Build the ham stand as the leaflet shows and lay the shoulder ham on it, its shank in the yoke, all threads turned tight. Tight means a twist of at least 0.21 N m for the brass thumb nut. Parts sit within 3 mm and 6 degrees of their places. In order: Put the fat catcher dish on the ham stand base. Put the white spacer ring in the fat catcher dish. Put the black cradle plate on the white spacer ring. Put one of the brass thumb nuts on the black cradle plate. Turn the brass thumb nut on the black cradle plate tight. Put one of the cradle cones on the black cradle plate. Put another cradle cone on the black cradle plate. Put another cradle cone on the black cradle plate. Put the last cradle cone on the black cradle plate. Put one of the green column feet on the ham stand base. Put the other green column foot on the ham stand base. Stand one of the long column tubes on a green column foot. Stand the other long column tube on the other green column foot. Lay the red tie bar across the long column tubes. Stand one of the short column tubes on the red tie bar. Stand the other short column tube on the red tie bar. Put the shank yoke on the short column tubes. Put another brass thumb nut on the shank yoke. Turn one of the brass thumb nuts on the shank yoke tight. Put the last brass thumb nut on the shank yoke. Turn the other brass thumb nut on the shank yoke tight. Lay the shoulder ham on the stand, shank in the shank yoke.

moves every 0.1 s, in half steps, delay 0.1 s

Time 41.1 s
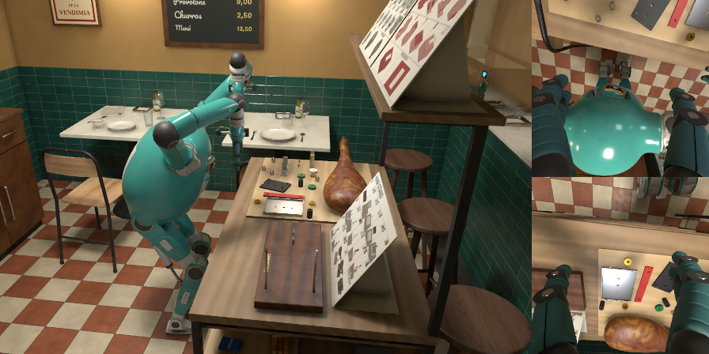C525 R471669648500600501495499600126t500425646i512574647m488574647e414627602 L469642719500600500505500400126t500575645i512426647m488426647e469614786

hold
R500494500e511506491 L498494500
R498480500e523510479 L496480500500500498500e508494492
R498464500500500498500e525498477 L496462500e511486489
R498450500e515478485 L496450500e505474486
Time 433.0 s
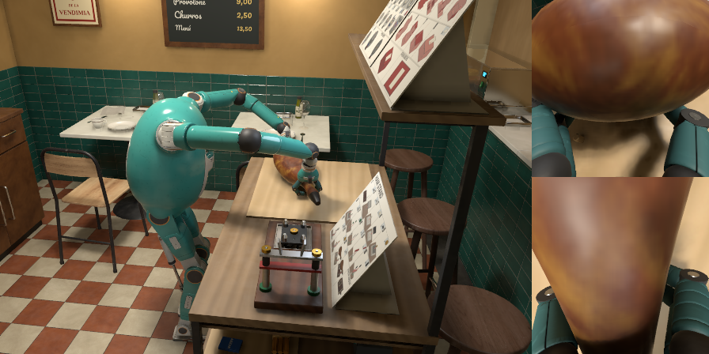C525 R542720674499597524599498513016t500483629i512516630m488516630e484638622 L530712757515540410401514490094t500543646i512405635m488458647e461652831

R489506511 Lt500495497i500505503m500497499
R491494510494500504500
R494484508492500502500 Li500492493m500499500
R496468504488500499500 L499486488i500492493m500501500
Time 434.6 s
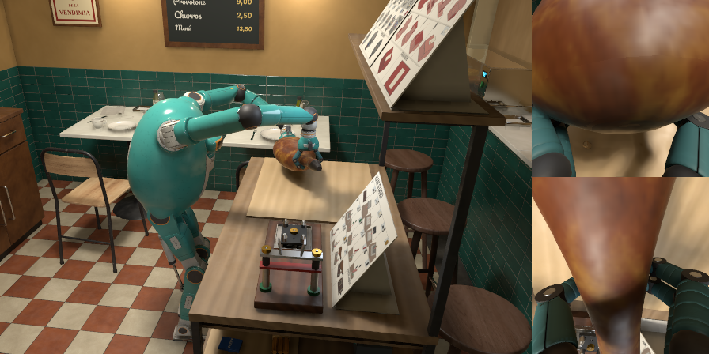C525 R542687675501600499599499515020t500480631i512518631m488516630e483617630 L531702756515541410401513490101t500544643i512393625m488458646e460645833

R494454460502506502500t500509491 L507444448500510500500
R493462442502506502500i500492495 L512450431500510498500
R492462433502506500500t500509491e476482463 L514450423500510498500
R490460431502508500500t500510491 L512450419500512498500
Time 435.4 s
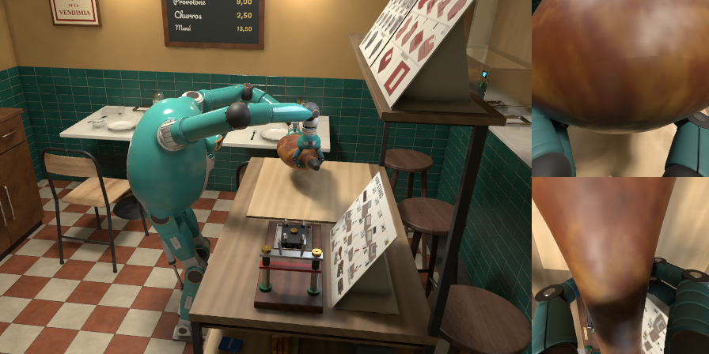C525 R540677648500600499600500505019t500481630i512518631m488516630e473613614 L537693729505541409401512500101t500544643i512393625m488458646e474642817

R491462439502506500500 L510448426500510498500e540468434
R491464451502506500500 L507452438500510498500e529470444
R492470466t500511491i500489495 L505458454e522480457
R495474488500502500500 L499462474e513486475
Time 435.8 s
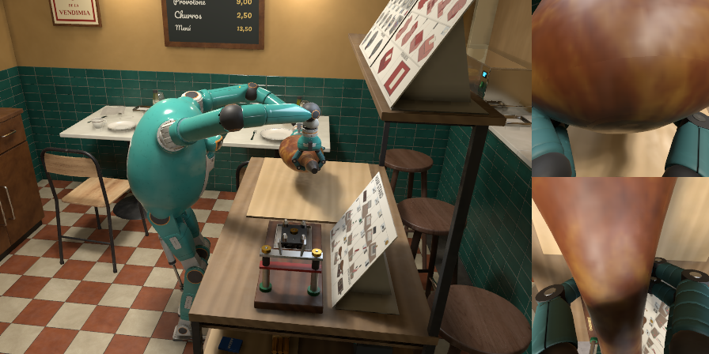C525 R539674636500600500600500501018t500482630i512518631m488516630e469613609 L539690717501541409401511504101t500544643i512393625m488458646e479639807

Ri500488494 L499462488498504496500e507486486
L496466496e505484490
Rt500511490i500488494 Le503486490
Rt500512490
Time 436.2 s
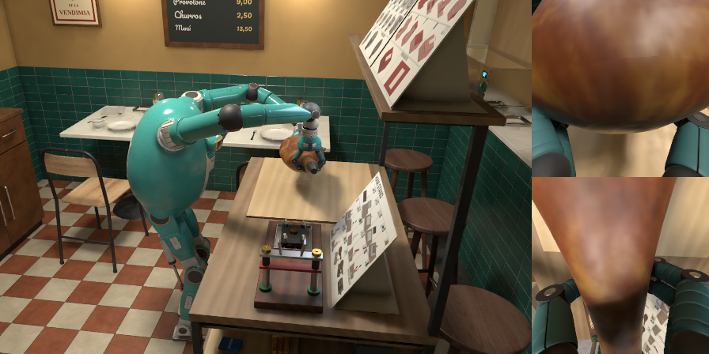C525 R539674636500600499600500500018t500482630i512518631m488516630e469613608 L540689717501541409401512504101t500544643i512393625m488458646e480639807

Ri500488494
B500498500
Ri500487493 B500496499
B499492499
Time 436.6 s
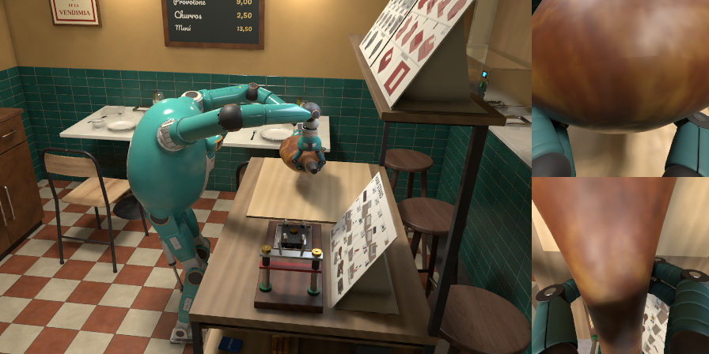C525 R539674635500600499600500500017t500482630i512518631m488516630e469613608 L540689716501541409401512504101t500544643i512393625m488458646e480639806

Rt500512490 B499489498
R496478504i500486493 B498485498
R496478504 B498482497
B498479497
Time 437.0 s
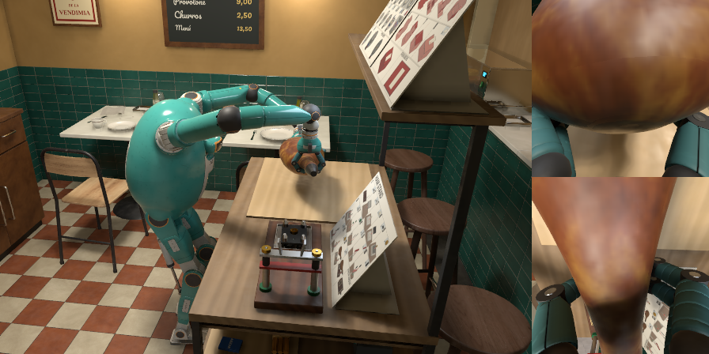C525 R538674628500600499600500499017t500482630i512517631m488516630e468613601 L539690709500541409401512505101t500544643i512393625m488458646e480639799

B498477497
B497475497
Rt500513489 B497472496
Ri500486492 B497470496
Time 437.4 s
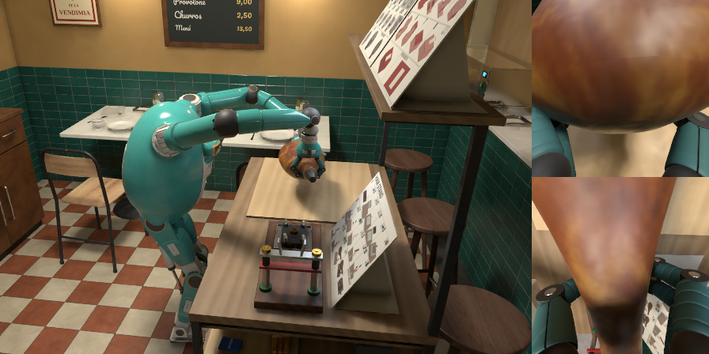C525 R537674616500600499600500498017t500482630i512517631m488516630e466613590 L538690697499541409401512506101t500544643i512393625m488458646e480639788

B497468496
Ri500485492 B496465495
B496464495
B496463495
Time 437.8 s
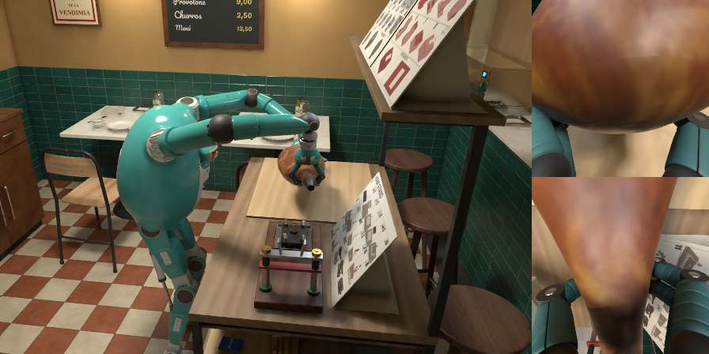C525 R534674599500600499600500496017t500483630i512517631m488516630e463613574 L537690680498541409401512507101t500544643i512393625m488458646e480639772

B496462495
B496461494
B496460494
Ri500485491 B496460494
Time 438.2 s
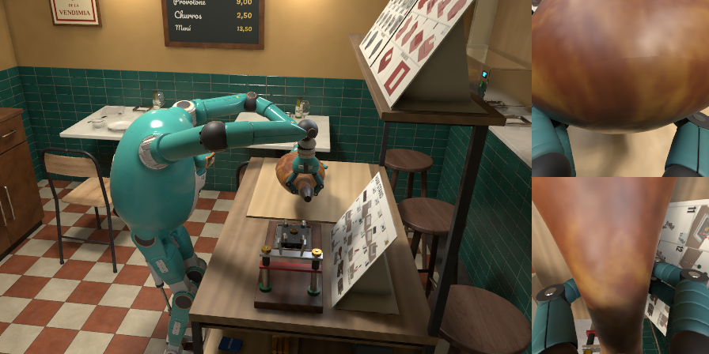C525 R531674580500600499600500495017t500483630i512517631m488516630e460613556 L535690661497541409401512509101t500544643i512393625m488458646e479639753

B496461495
B496461495
B496462495
Ri500484491 B496463495
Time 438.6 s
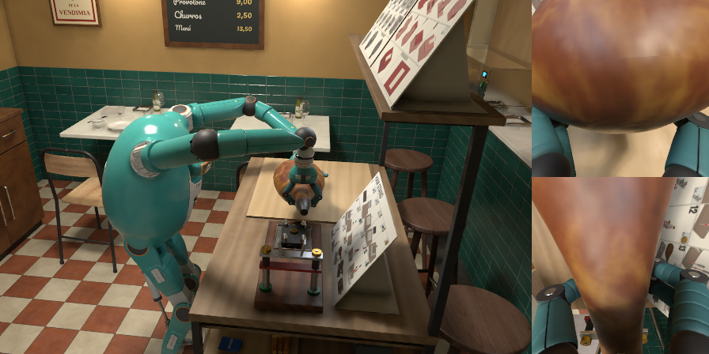C525 R528674561500600499600500493017t500483630i512517631m488516630e456613538 L533690642495541409401512511101t500544643i512393625m488458646e479639735

B496463495
B496465495
B496467495
Rt500513489 B497469495
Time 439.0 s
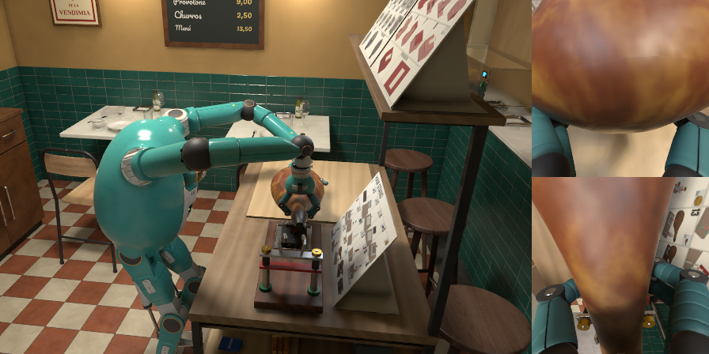C525 R524674543500600499600500492017t500483630i512517631m488516630e452613522 L531690624494541409401512512101t500544643i512393625m488458646e478639719

B497470496
Ri500484490 B497473497
B498475497
B498478497
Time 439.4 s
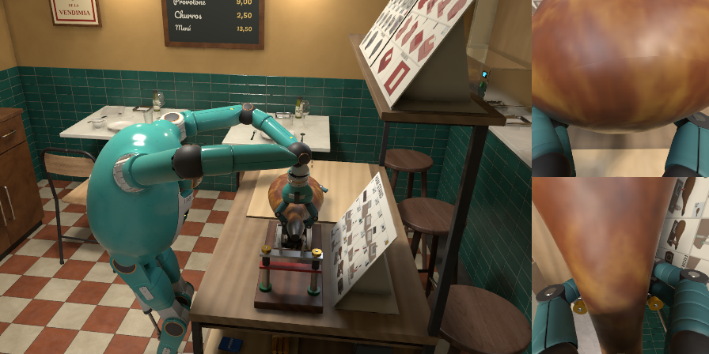C525 R521674530500600499600500490016t500483629i512517631m488516630e449613509 L529690611493541409402512513101t500544643i512393625m488458646e477639706

B498481497
B498484497
B499487498
B499491499
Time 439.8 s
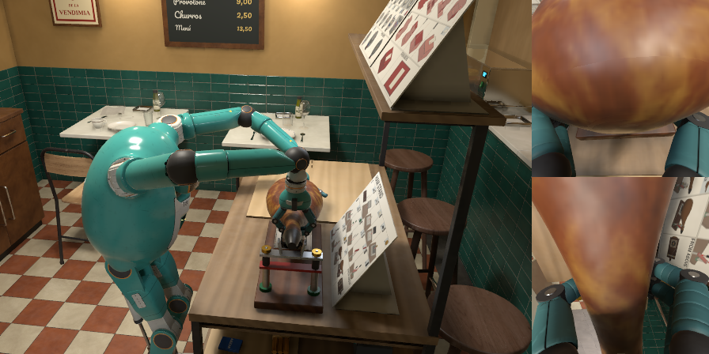C525 R519674522500600499599500490016t500483629i512517631m488516630e447613502 L527690602492541409402512514101t500544643i512393625m488458646e477639698

B499494499
hold
hold
hold
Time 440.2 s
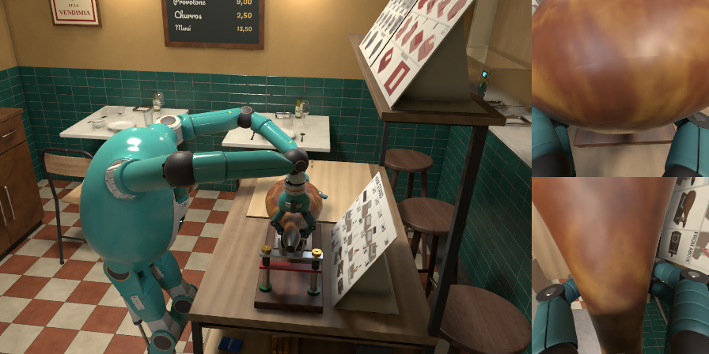C525 R519674520499600499599500489016t500483629i512517631m488516630e446613500 L527690601492541409402512514101t500544643i512393625m488458646e476639696

hold
hold
hold
R496506508500500496500 L497492512500500496500
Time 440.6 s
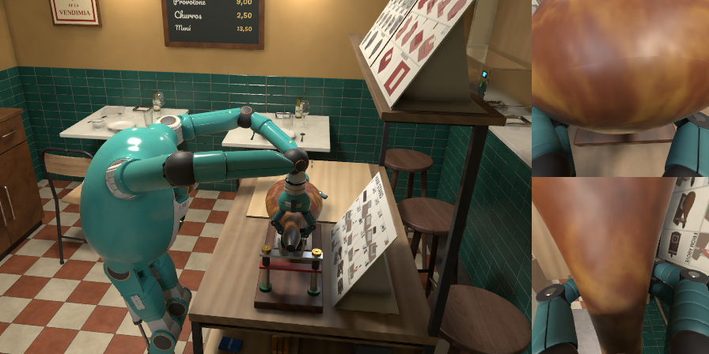C525 R519674520499600499599500489016t500483629i512517631m488516630e446613500 L527690601492541409402512514101t500544643i512393625m488458646e476639696

R499516514502500492500i500483489 L503496518502500492500
R501518518504500492500 L509498521505502490500
R503502516505500488500i500485490 L511482515503502488500
R497504512t500511491 L503492510502502492500
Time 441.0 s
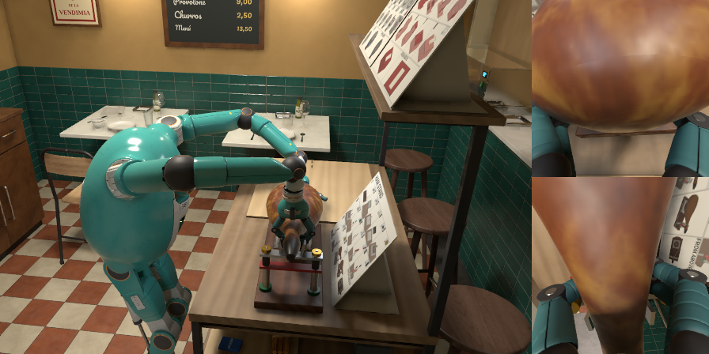C525 R520682523505600500599495489014t500484628i512515630m488516630e446615498 L529694604495543410402517514101t500544644i512394626m488458646e476641698

R494512508 L496506506
R496512504t500511492 L496508502
R498506502 L498500502
R494496502t500510492i500486490 L496490500
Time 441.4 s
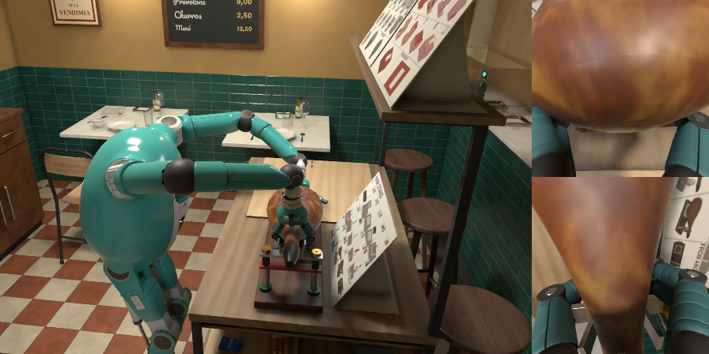C525 R520688524506600501599494488014t500484629i512515630m488516630e446617498 L529700605495543410403518514101t500544644i512394626m488458646e476644697

hold
Rt500510492 Li500498498m500498501
R494482504502498500500 Li500496495m500497502
Rt500510493i500486491 Li500495495m500496503
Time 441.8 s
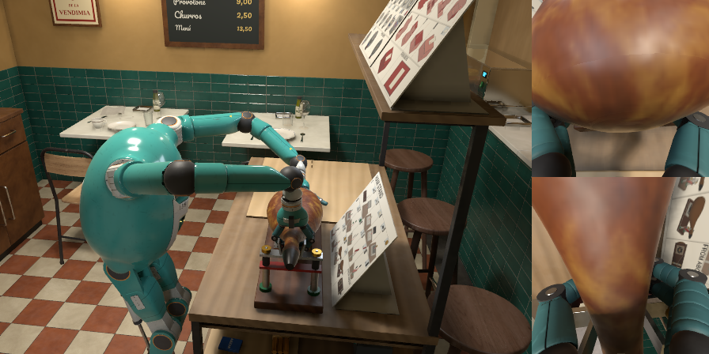C525 R520688524506600501599494489014t500484629i512515630m488516630e446618497 L529700605495543410403518514102t500544644i512393625m488458647e476645697

Ri500487491
L496478500i500498498m500497501
R494486502500500498500t500510493 L496482498m500500499
R496490500t500509493 L496488498498502498500
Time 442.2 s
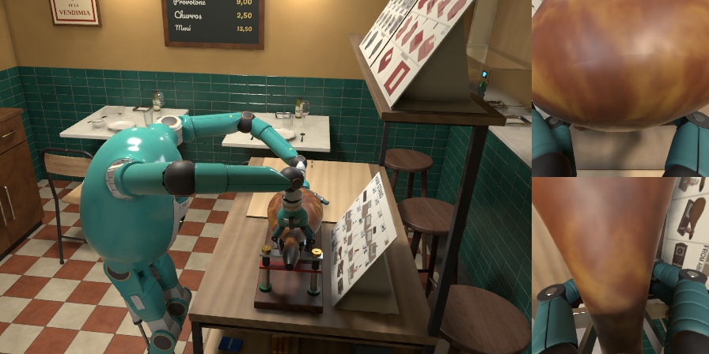C525 R520689524507600501599494489015t500484629i512515631m488516630e446618497 L530701605495543410403518514104t500543644i512390622m488455648e477645697

R494496500 L496494498
R494498502t500509494 L496498498
R494500502 L496500500
R494504504i500488491 L496508500m500502498
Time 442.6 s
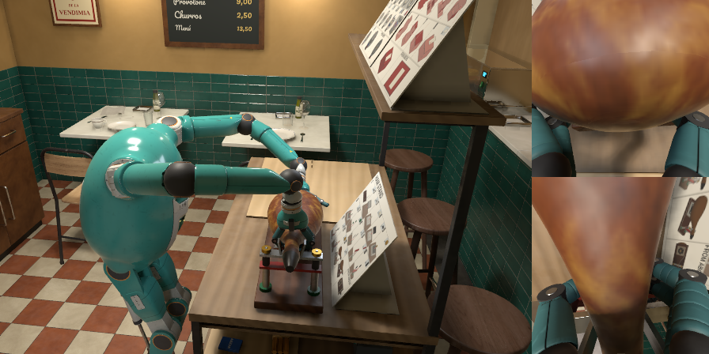C525 R520690523507600501599493489013t500485629i512515630m488516630e446619497 L530703605495542409403519514103t500543643i512390622m488455648e477647696

R494504504t500507495 Lm500504497
Lm500505497
Rt500504497i500490494 L496506502m500505498
Rt500502498i500492496 Lm500504501
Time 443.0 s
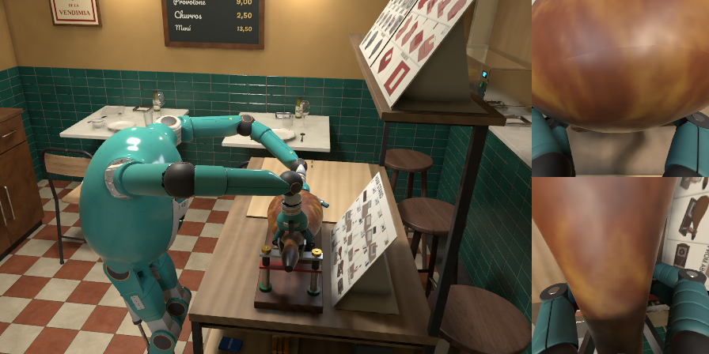C525 R520691523507600502599493489009t500488626i512512627m488516630e447619497 L530703604495542409403519514098t500540643i512390622m488459644e477648696

Rt500497499i500496497m500503500 Li500501501m500502503
R494498502t500487502i500506499m500512500 L496514500i500502502m500498503
R494502502t500478505i500517507m500520506 L498514502m500497501
Rt500472514i500526518m500521514 L500506508i500502503
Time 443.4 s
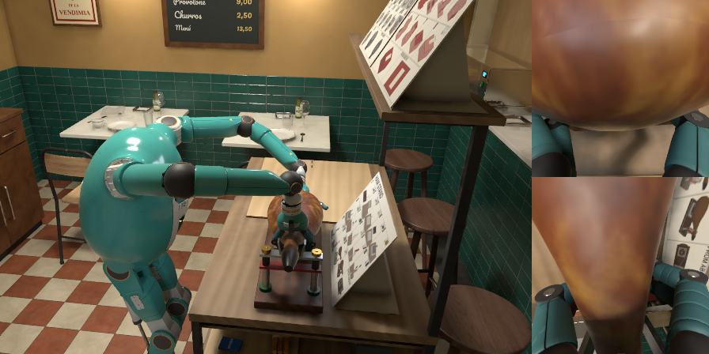C525 R520692524507600502599493489028t500477629i512518628m488526632e447620497 L529707604494543410403518515095t500538643i512392624m488459647e477650695

Rt500470517i500532518m500523514 L503496516i500502502
R496498498498500500500t500480512i500522510 L503496520
Ri500514503m500511503 L503494522
Rm500505501 L503494522
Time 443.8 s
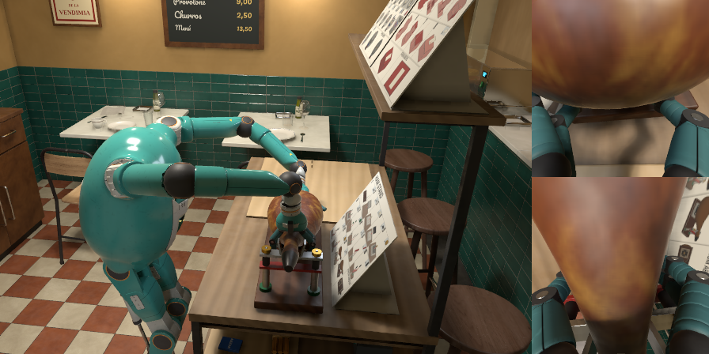C525 R520692524507600501599493489084t500448645i512548646m488549646e447620497 L529707608495543410403518515094t500538643i512396628m488458647e476650697

Rm500503501 L505494522
L503494522
Rt500499500 L503494522
L503496522
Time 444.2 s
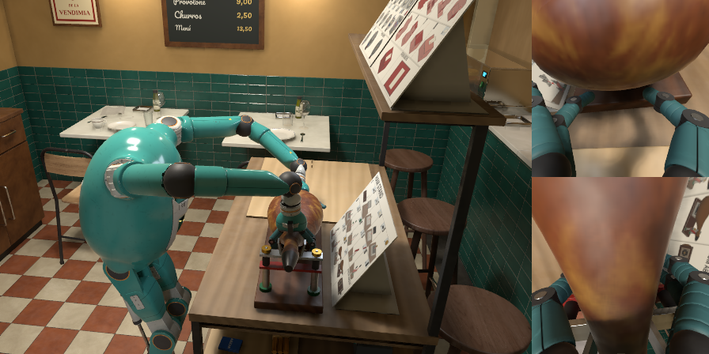C525 R520692524507600501599493489087t500448645i512552646m488552647e447620497 L530707613495543410403519514093t500538643i512397629m488458647e475650700

L503496522
L503496522
L503494520
L501494520
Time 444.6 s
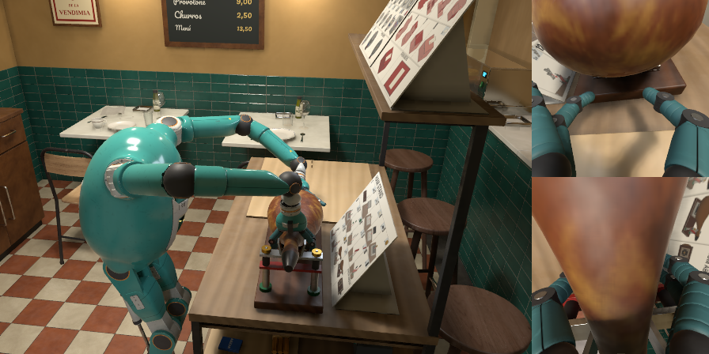C525 R520692524507600501599493489088t500447645i512552646m488552647e447619497 L530707618495543410403519514093t500538643i512397629m488458647e475650702

L499492520
L499490520
L499486518
L497482518
